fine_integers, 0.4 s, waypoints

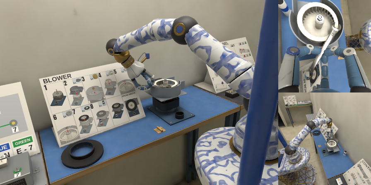R 519 182 979, -12 -59 -80, -93 34 -10, 6, tips 0 -19 133, 6 3 132, -6 4 133. Base. Camera -359 518 1351, 88 -28 -39, -33 -94 -7
51921,18222,97888,14611,-21681,6052,565,0,-1863,13304,615,263,13180,-596,397,13260,0,0,0

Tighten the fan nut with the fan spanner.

51702,18163,97902,14623,-21793,5918,0,0,-1397,13012,152,118,12900,-83,-12,12851,-3,-4,-2
